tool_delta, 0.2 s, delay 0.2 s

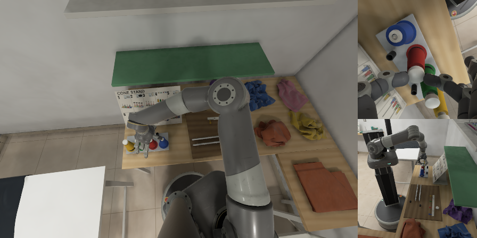R -184 832 259, -1 100 0, -41 0 -91, 23, tips 0 -26 158, 30 95 176, 0 20 160, -30 95 176. Base. Head 59 64. Camera 975, 0 90 44, 100 0 0

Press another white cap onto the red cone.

R501499496500500500485t500502500i500499500m500497500r500500500 B500500500 E499500
